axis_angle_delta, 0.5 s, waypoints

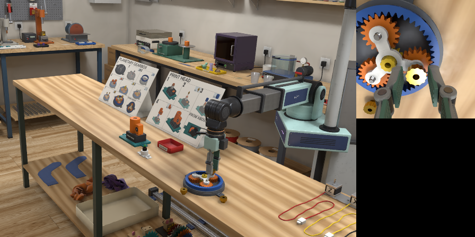R 473 565 63, 0 0 -100, -48 -88 0, 31. Base. Camera 504 1917 707, 8 -94 -32, -99 -10 5

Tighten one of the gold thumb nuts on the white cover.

position: 0.0 -0.1 0.0; rotation: -0.02 0.01 -1.00 3.2; gripper: 0.0
